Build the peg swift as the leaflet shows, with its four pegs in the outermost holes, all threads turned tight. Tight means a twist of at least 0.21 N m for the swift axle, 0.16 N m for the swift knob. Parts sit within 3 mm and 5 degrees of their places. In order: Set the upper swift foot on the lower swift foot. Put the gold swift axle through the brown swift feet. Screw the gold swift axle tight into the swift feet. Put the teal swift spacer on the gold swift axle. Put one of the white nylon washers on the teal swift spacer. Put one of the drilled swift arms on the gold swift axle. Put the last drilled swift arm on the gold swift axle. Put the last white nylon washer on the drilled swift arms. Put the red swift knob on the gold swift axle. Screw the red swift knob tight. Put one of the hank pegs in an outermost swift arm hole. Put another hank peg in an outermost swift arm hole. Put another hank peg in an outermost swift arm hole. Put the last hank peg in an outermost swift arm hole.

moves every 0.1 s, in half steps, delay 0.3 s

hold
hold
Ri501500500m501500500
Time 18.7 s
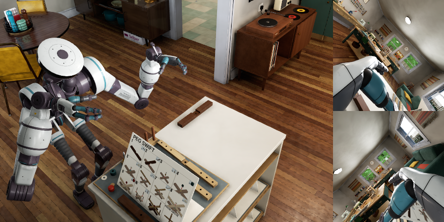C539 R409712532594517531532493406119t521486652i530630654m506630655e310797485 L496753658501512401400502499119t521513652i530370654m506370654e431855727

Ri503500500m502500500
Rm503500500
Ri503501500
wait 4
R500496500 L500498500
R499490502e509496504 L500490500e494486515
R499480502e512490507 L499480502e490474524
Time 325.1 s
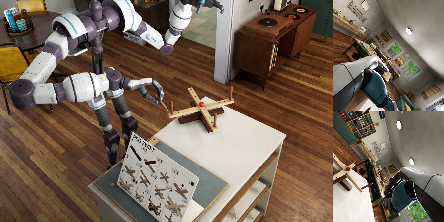C539 R480748595561570463579445526005t522543653i534568654m509569654e323713558 L557687719502512401400502498119t521514652i530370654m506370654e483783800

R568502605509488493500e606540502
R565506607511488494500e603546509
R563510608511488494500e601548518
R560516609512490503500e607536520
R557518610513490510500e614516523
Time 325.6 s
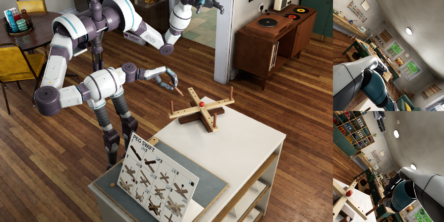C539 R499748623568570477573438529005t522543653i534568654m509569654e351724557 L557687719502512401400502498119t521514652i530370654m506370654e483783800

R555520609515490522500e622490524
R554526608515492530500e632470528
R553530610514492539500e640450534
R551538609513494547500e643438547
R546546605509496554500e644434560
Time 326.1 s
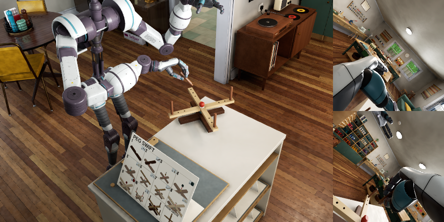C539 R514754652559581492579445528005t522543653i534568654m509569654e383726564 L557687719502512401400502498119t521514652i530370654m506370654e483783800

R540552598506498557500e637438570
R531560579504498552500e616456570
R523558558501500544500e587474561
R513548532500500530500e553492544
R505534513502500516500e525502524
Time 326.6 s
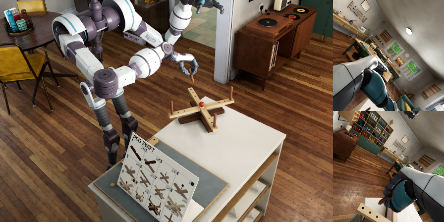C539 R524769679515599500595485528005t522543653i534569654m509569654e420711580 L557687720502512401400502498119t521514652i530370654m506370654e483784800

R500518500e508506508
R498506499
R500498500500500500500
R500500500
hold
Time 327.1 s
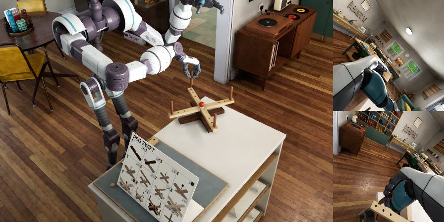C539 R525777684500600501596500528005t522543653i534569654m509569654e427711586 L557687719502512401400502498119t521514652i530370654m506370654e483784800

R500504500
R496512500
R489524500
R491526501
R495522502
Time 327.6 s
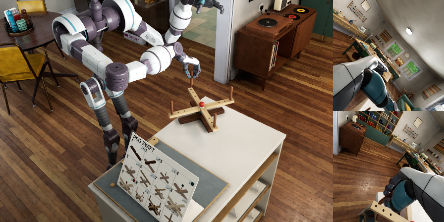C539 R525778684500600500596500528005t522543653i534569654m509569654e427712586 L557687719502512401400502498119t521514652i530370654m506370654e483784800

R497512501
hold
hold
hold
hold
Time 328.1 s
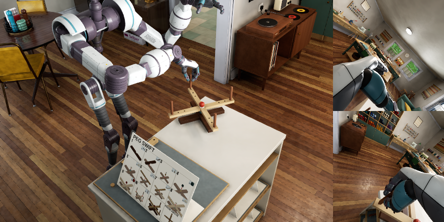C539 R523783684500600500596500528005t522543653i534569654m509569654e426715586 L557687719502512401400502498119t521514652i530370654m506370654e483784800

R503504499
R505506498
R505508498
R503506499
R500510500
R500512500
R500514500
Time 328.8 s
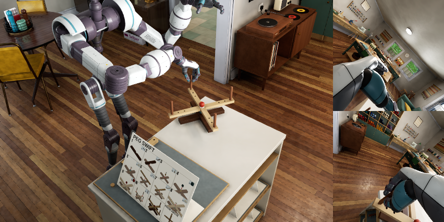C539 R524784684500600500596500528005t522543653i534569654m509569654e426716587 L557687719502512401400502498119t521514652i530370654m506370654e483784800

R500514500
R500512500
hold
hold
hold
